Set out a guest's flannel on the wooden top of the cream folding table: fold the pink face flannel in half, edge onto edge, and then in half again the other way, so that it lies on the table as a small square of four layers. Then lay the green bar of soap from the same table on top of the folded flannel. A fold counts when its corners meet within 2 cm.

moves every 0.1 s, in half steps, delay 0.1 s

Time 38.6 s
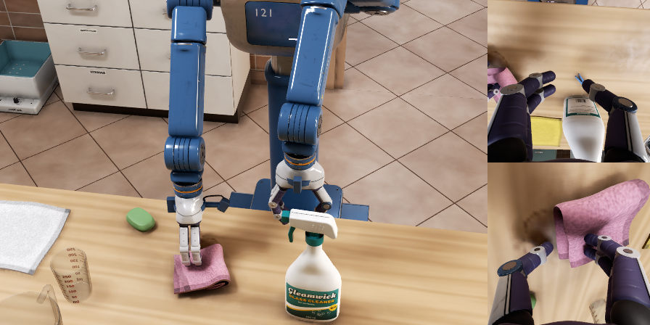C541 R462772495500597477499477403047t500467645i512531646m488531646e468657571 L518746494500600500598500481040t500530645i512472647m488472647e539644566

R504500515t500504500i500495500
R504500518497500500500t500504500i500494500m500495500
R504500518497498500500m500495500
R504500515496498498500
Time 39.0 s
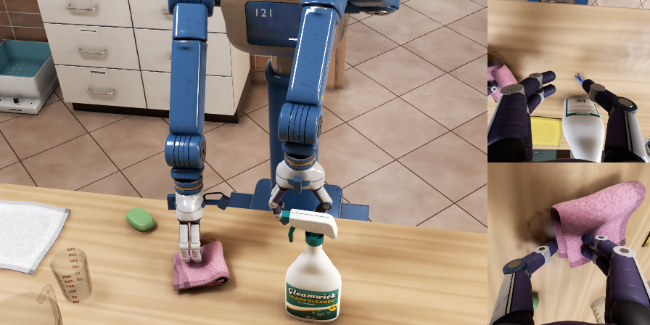C541 R462772497499597475498475403035t500475645i512527647m488527647e469655572 L518746494500600500598500481040t500530645i512472647m488472647e539644565

R506502513t500501500i500498499m500499500
R506502511499500498500t500505499i500494498m500496499
Rt500509497i500491497m500493498
R505502509t500511497i500489498m500491498
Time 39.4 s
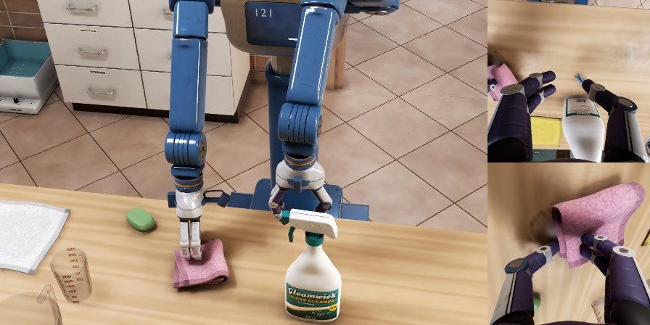C541 R462772498499596473498473404031t500478645i512526647m488525647e469654573 L518746494500600500598500481040t500530645i512472647m488472647e539644566

Ri500490498
Rm500494499
Rt500503500
Rt500500501i500497500m500498500
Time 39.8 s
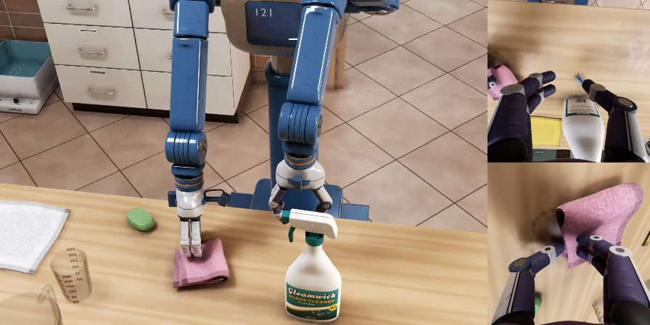C541 R462772498499596473498473404017t500485643i512519646m488519645e469654573 L518746494500600500598500481040t500530645i512472647m488472647e539644566

Rt500499501i500498500
Rt500499501m500500501
hold
R504496505t500499501i500499501m500501501
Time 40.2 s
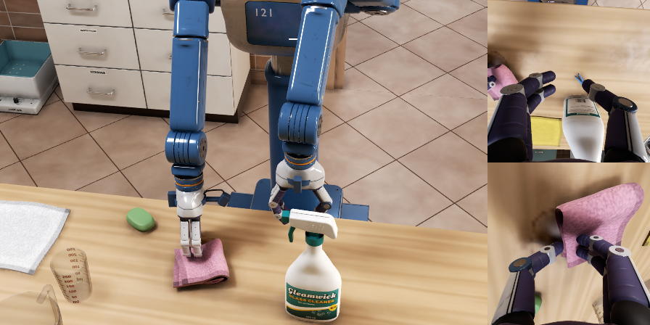C541 R462772498499596473498473404019t500483644i512519646m488519646e469654573 L518746494500600500598500481040t500530645i512472647m488472647e539644566

R504482505
R502468506500498500500
R500462503497492500500
R496464501497486500500
